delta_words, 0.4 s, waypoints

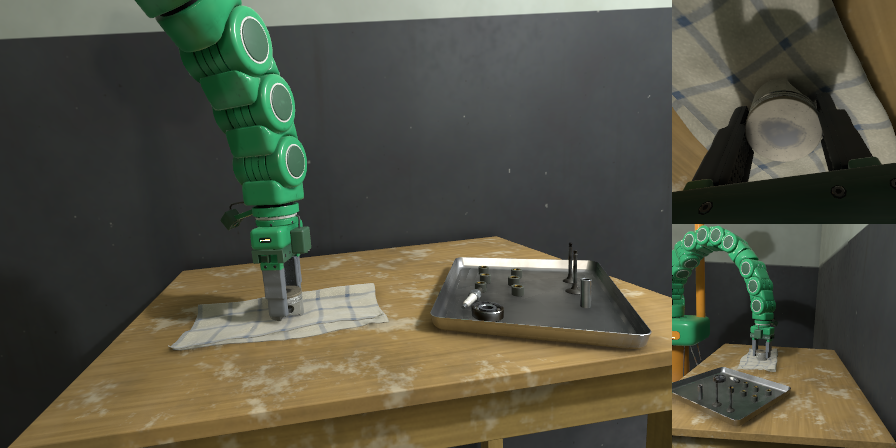R -97 211 578, 0 100 0, 24 0 97, 53. Camera 985, -1 16 99, 100 8 0

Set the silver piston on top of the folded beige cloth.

R down 1 near 1 tipaway 0 open 21
